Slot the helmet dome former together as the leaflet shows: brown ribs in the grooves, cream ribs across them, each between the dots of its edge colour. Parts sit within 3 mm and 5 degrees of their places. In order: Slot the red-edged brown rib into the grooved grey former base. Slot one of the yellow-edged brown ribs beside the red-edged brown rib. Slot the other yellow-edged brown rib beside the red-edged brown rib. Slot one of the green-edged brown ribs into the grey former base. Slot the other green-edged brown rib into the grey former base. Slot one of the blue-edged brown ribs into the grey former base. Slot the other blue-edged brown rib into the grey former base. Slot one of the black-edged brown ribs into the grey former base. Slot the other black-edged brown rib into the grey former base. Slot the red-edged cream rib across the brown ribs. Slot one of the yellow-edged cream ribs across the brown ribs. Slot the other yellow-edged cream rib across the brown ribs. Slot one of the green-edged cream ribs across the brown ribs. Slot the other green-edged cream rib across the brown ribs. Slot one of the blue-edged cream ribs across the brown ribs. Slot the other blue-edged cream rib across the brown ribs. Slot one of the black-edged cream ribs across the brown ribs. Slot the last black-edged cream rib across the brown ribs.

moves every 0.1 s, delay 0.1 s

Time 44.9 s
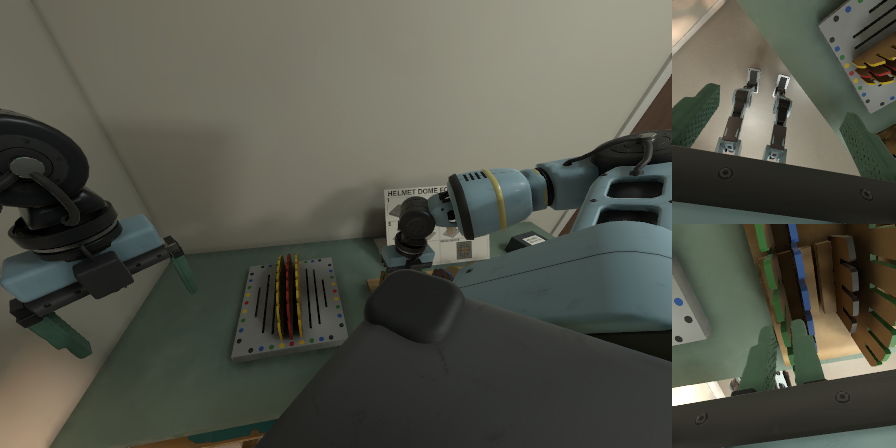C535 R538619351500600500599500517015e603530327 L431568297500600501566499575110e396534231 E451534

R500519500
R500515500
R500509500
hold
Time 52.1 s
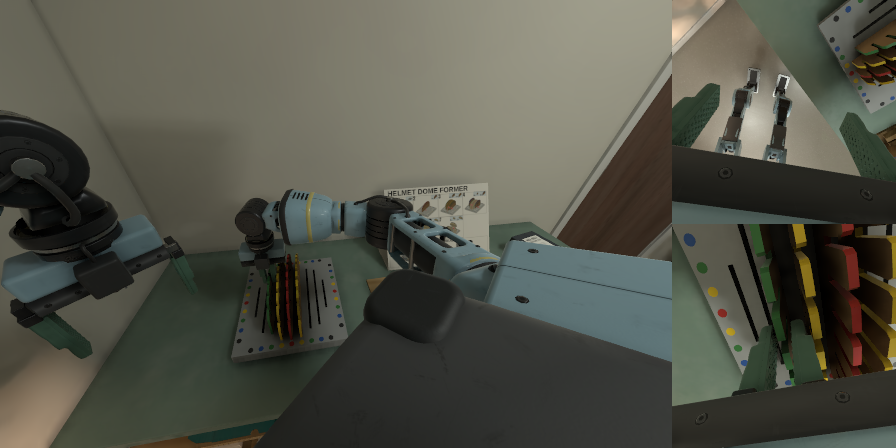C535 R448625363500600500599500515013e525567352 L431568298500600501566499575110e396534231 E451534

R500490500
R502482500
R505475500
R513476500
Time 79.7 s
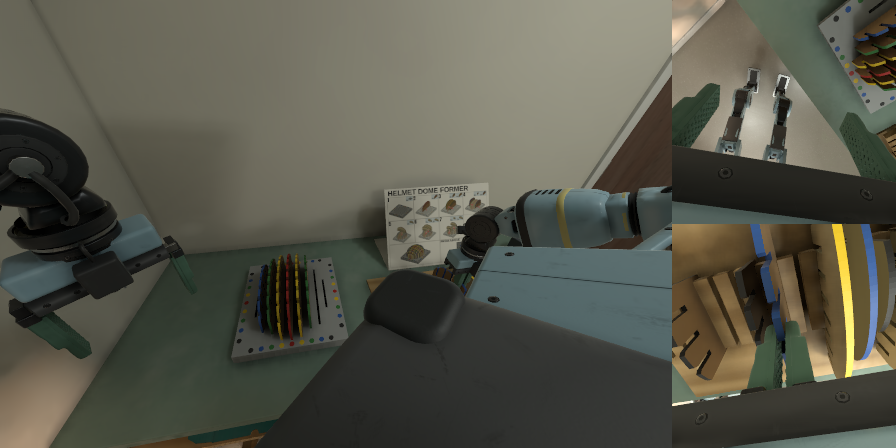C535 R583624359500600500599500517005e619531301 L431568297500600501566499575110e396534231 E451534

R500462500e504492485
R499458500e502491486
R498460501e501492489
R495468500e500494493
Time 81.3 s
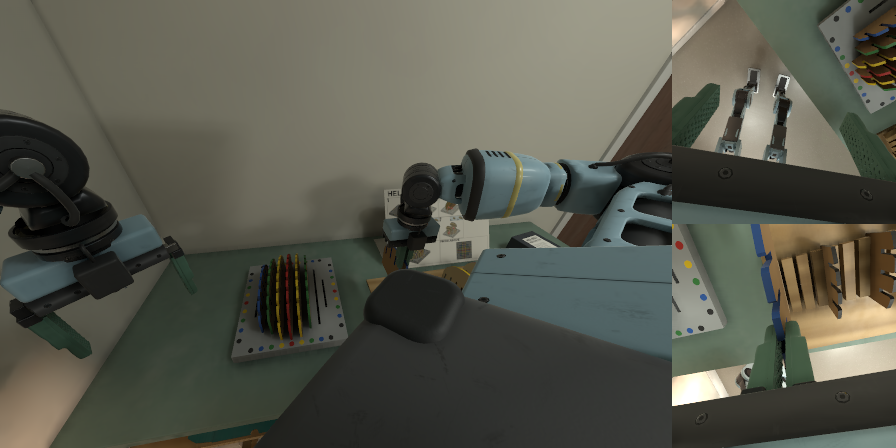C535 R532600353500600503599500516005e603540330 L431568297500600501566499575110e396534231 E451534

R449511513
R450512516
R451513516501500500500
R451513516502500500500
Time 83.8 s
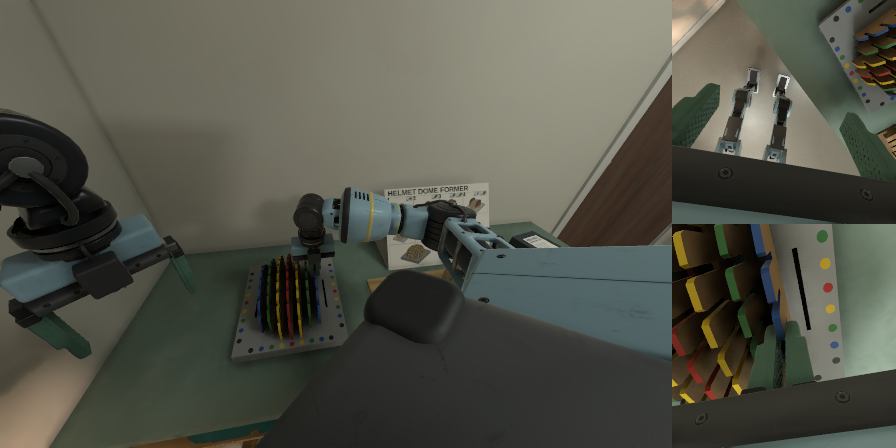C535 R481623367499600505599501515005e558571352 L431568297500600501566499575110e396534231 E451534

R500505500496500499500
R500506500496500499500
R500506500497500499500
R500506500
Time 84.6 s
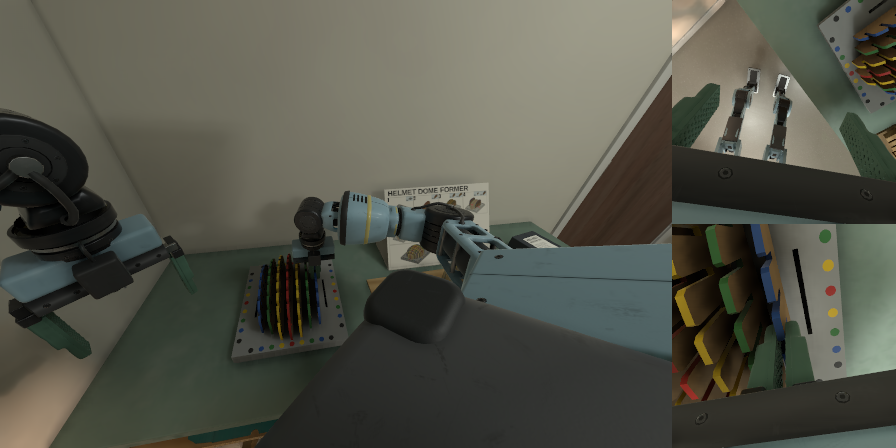C535 R480627369499600501599501515005e557572352 L431568297500600501566499575110e396534231 E451534

hold
hold
R500501500500500500510
R500501500500500500508
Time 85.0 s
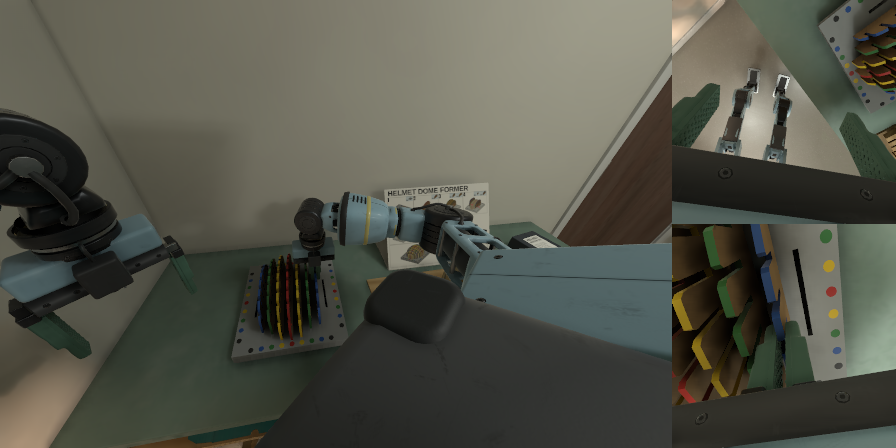C535 R480628369499600500599501515011e557572352 L431568297500600501566499575110e396534231 E451534

hold
hold
hold
R500496500
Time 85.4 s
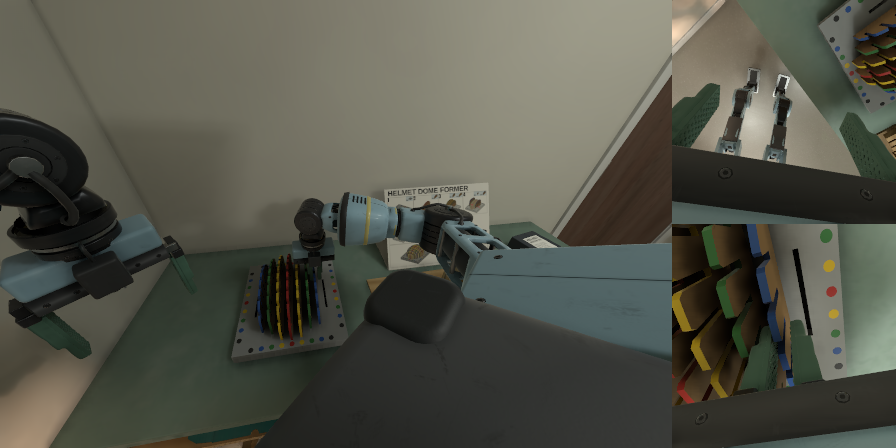C535 R480628369499600500599501515013e557572352 L431568297500600501566499575110e396534231 E451534

R500492500
R501483500500500500503
R502476500
R507474499
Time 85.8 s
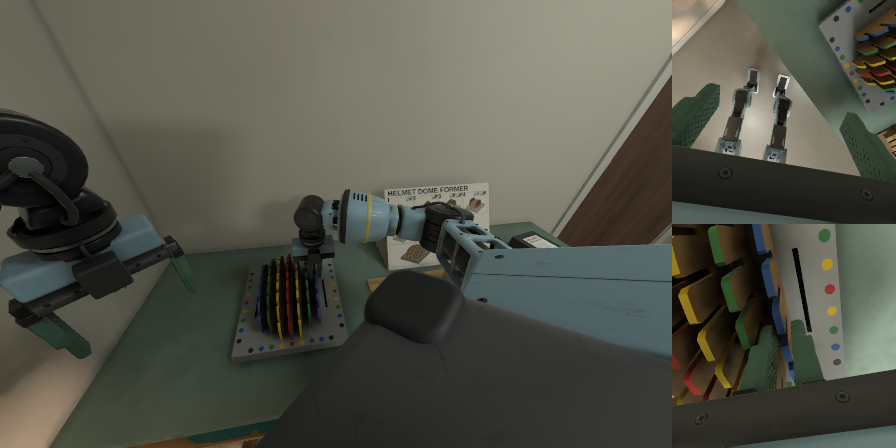C535 R481623369499600500599501515016e557570352 L431568297500600501566499575110e397534231 E451534

R513478497
R522485496
R529493495
R538500493
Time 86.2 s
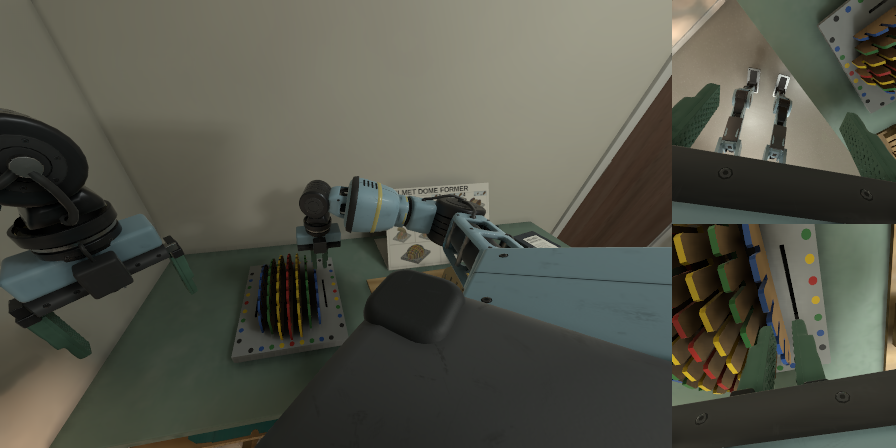C535 R488615367499600500599501515016e566566351 L431568297500600501566499575110e397534231 E451534

R544504491
R549506491
R551505491
R551505490
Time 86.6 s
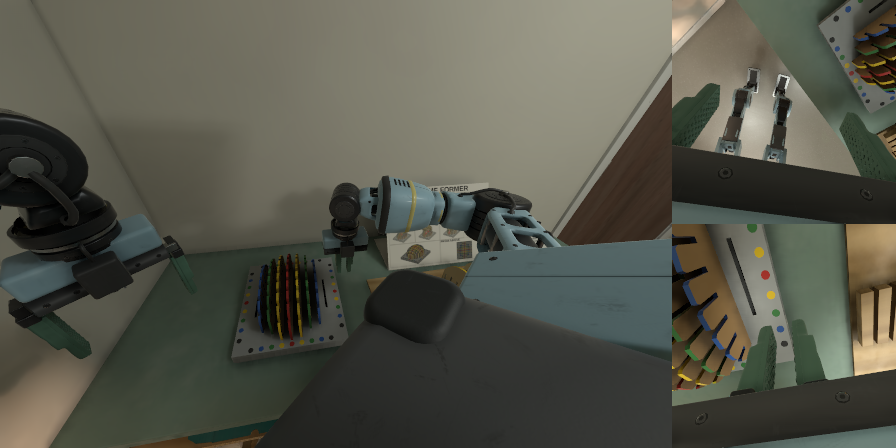C535 R507616364499600501599501516016e585557344 L431568297500600501566499575110e396534231 E451534

R551506490
R551506491499499499500
R551505491e530466471
R550505490e527467469
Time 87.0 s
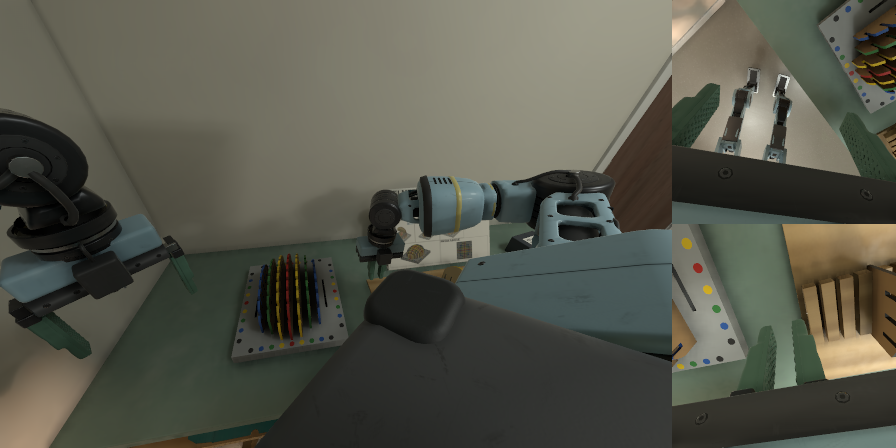C535 R529619360500600500599500517016e601541332 L431568297500600501566499575110e396534231 E451534

R549505491e524468468
R546506491e519473470
R540505493
R531507494
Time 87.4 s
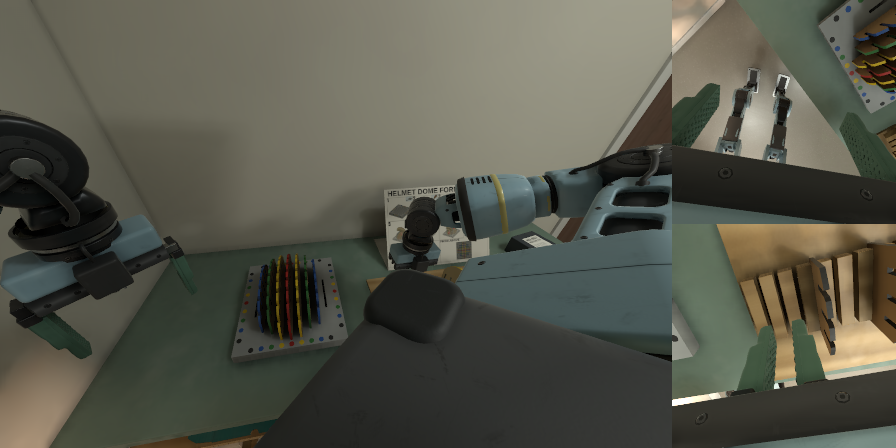C535 R551622356500600500599500517016e609530320 L431568297500600501566499575110e396534231 E451534

R523508496500500500500
R514509498
R506508499
R501505500
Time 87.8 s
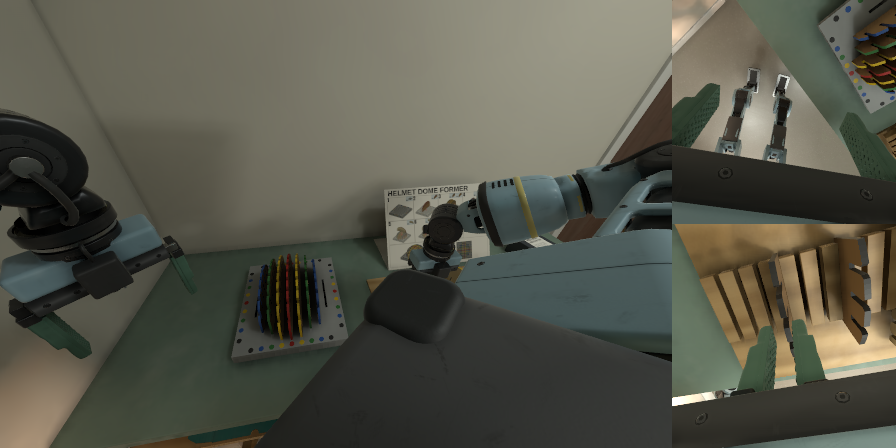C535 R558625354500600500599500517016e610527317 L431568297500600501566499575110e396534231 E451534

R500502500
hold
hold
R499503500
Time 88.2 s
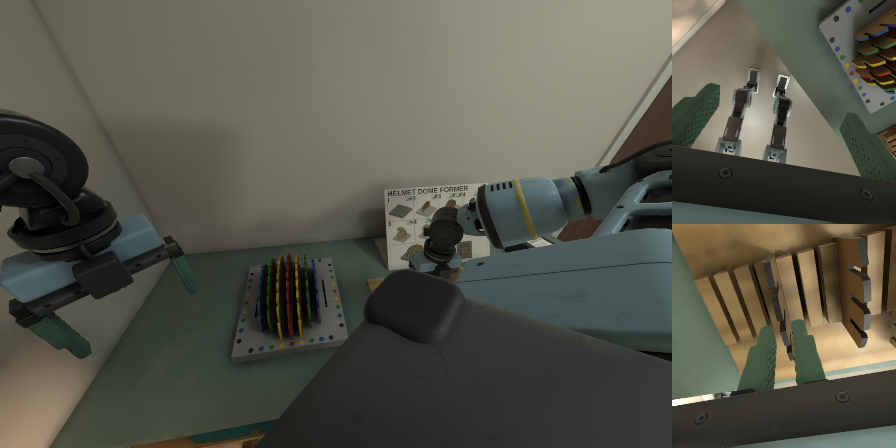C535 R558626354500600500599500517016e610527317 L431568297500600501566499575110e396534231 E451534

R498508500
R499515500
R500519500
R500517500
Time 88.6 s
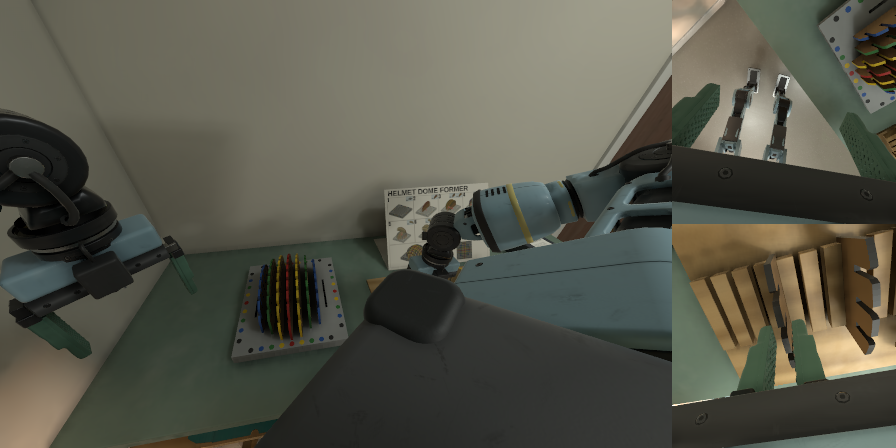C535 R557632354500600500599500517016e609530320 L431568297500600501566499575110e396534231 E451534

R500511500
R499505500
hold
hold
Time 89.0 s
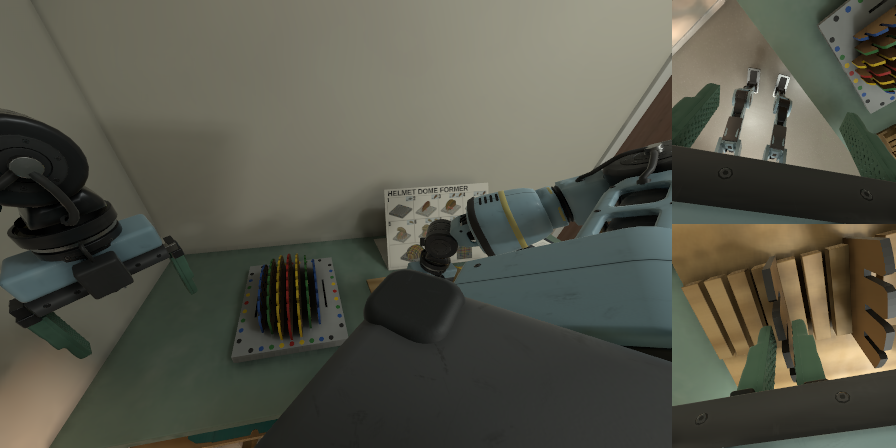C535 R557635354500600500599500517016e608531321 L431568297500600501566499575110e396534231 E451534

R501500500500500500484
hold
R500500500
hold
R500499500
R500495500
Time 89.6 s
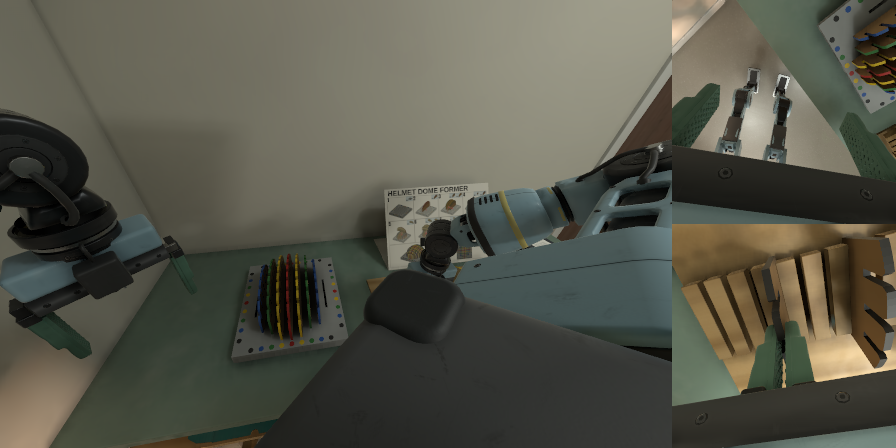C535 R557635354500600500599500517005e608531321 L431568297500600501566499575110e396534231 E451534

R500489500
R499479500
R497470500
R490467501e505495490
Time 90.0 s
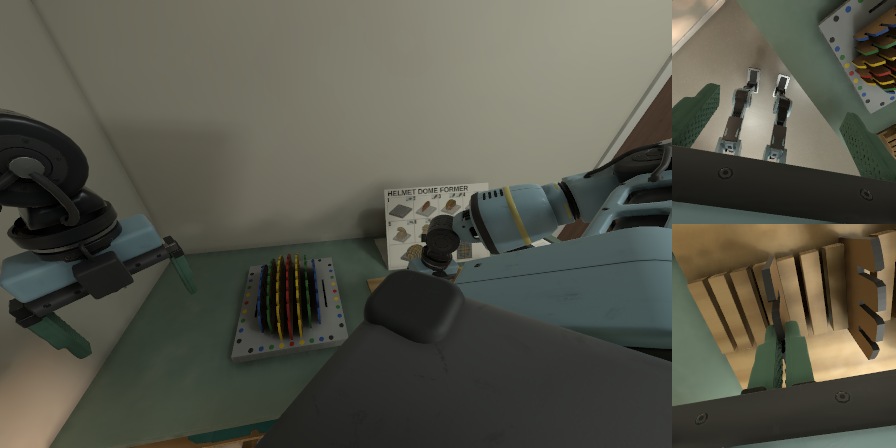C535 R557628354500600500599500517005e609527317 L431568297500600501566499575110e396534231 E451534

R482469501
R472476502
R463482502
R454485503501500500500
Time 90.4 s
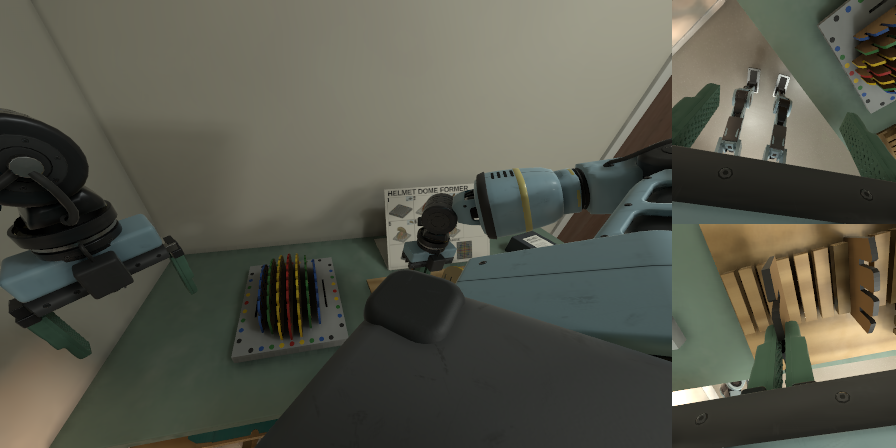C535 R546615355500600500599500517005e608530320 L431568297500600501566499575110e396534231 E451534

R449486504
R446486504
R446486503501500501500
R446485503502500501500
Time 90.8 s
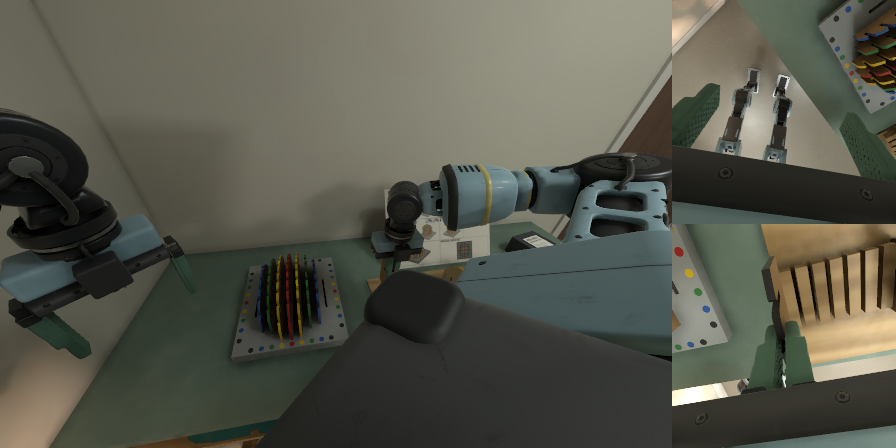C535 R523608356499600501599500517005e598544335 L431568297500600501566499575110e397534231 E451534

R446485504
R445485503501500500500e450538530
R445485503501500500500e444530526
R445485503502500500500
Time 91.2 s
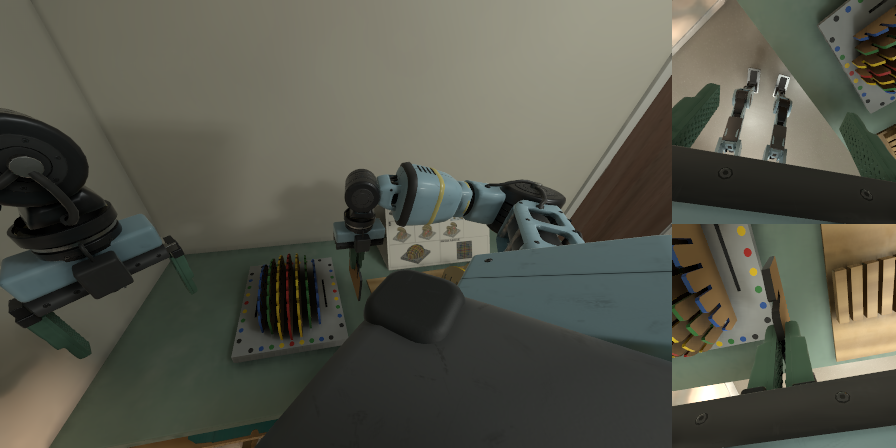C535 R503603357499600503599501516005e576560348 L431568297500600501566499575110e396533231 E451534

R446486503
R446486503502501501500e444503514
R446486503e447489511
R445488503e448484508
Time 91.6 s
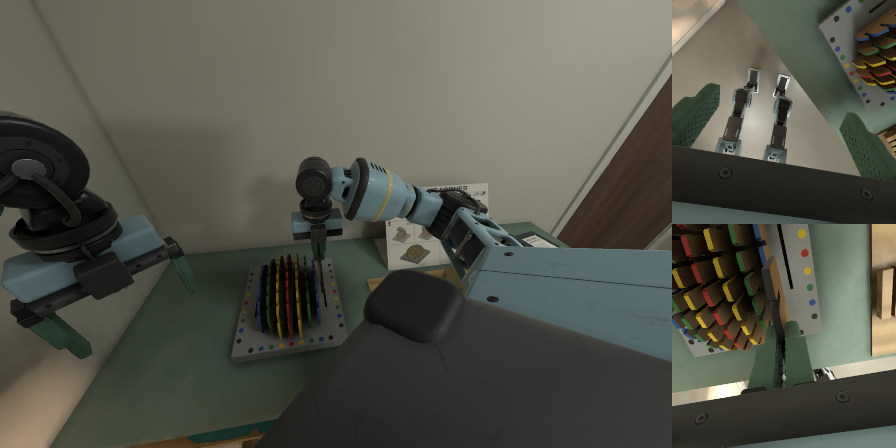C535 R480597359499600505599500515005e552562354 L431568297500600501566499575110e396534231 E451534

R445491504502500501500e448485503
R445497504e448492499
R445500503e448496494
R450505503
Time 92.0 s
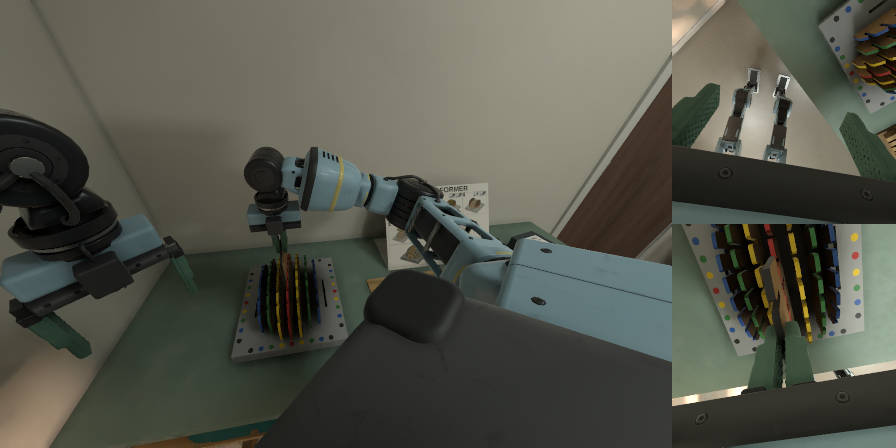C535 R456593360499600506599500515005e529558354 L431568297500600501566499575110e396534231 E451534

R455505503501500501500
R465514502
R475521501
R485531501
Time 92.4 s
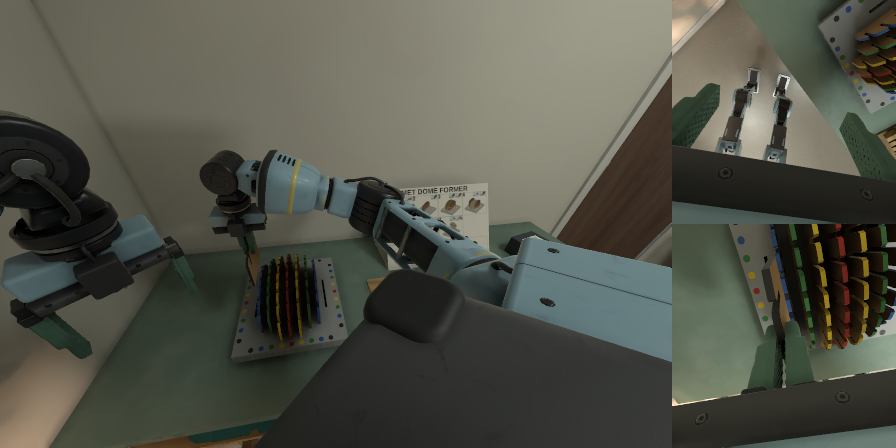C535 R438597361499600507599500515005e514559350 L431569298500600501566499575110e396534231 E451534

R493540501
R498544501
R500542501
R501536500e503514498
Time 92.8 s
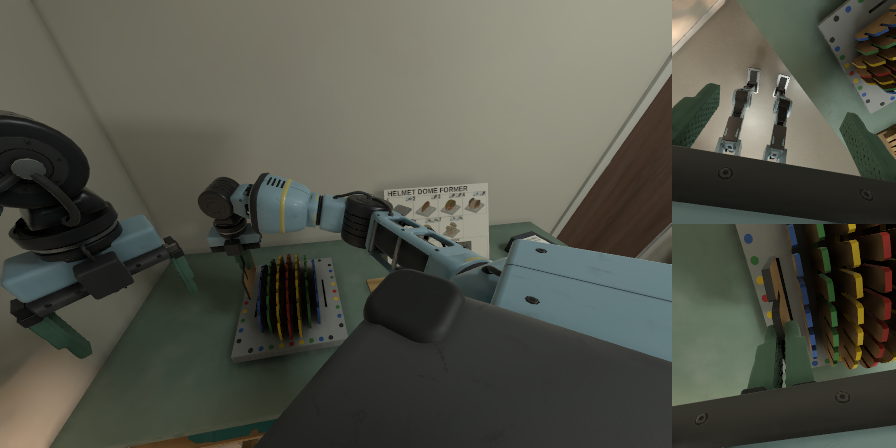C535 R435614362499600507599500515005e513568348 L431568298500600501566499575110e396534231 E451534

R501529499e502510499
R500519500
R500512500
hold
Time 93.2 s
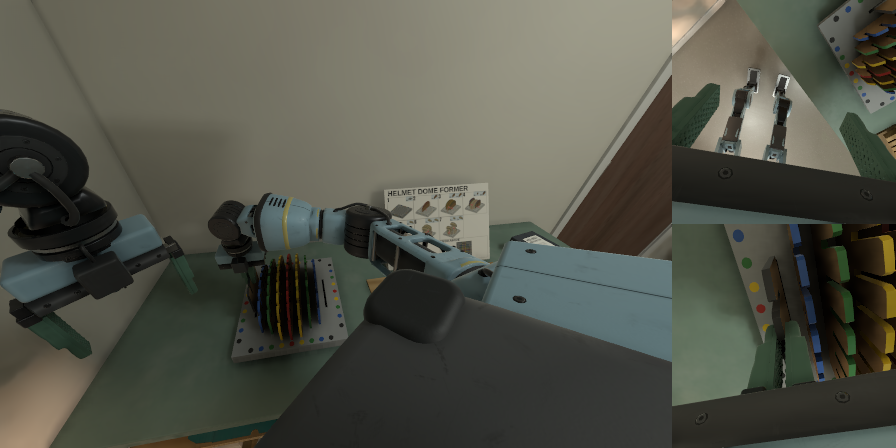C535 R435625361498600507599501515005e513571348 L431568297500600501566499575110e396534231 E451534

hold
hold
R500500500
R500502499
R500504499
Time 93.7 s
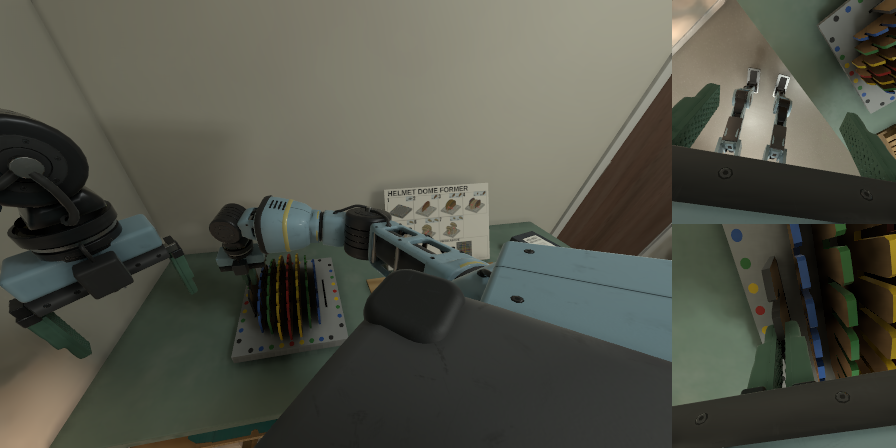C535 R435626361498600507599501515005e513571348 L431568297500600501566499575110e396534231 E451534

R500506499500499500500
R500506499
R501505498
R501504498
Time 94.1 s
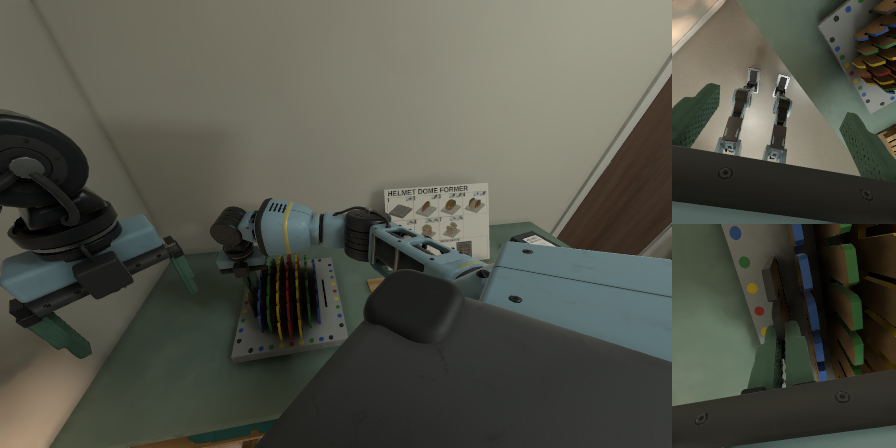C535 R435628361498600507599501516005e513572347 L431568297500600501566499575110e396534231 E451534

R501503497
R501501496
R500502498499500500500
R500503500496500499500
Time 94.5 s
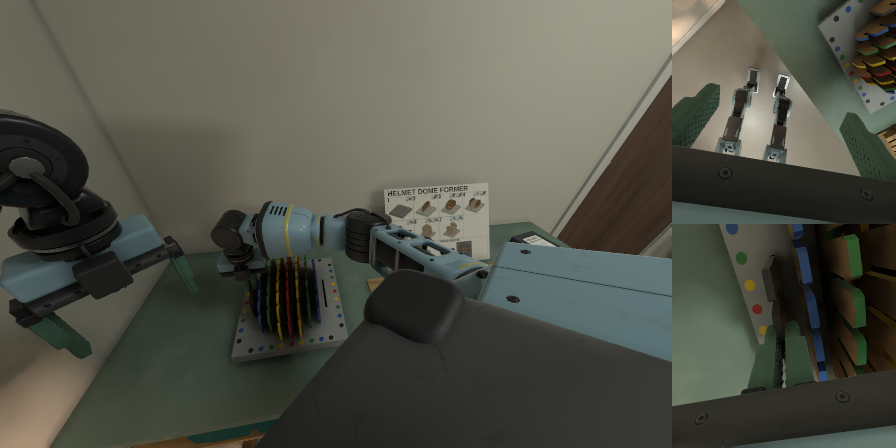C535 R436629360498600507599501516005e514573347 L431568297500600501566499575110e396534231 E451534

R500504501495500499500
R500505501496500499500
R500505501496500499500
R500505501
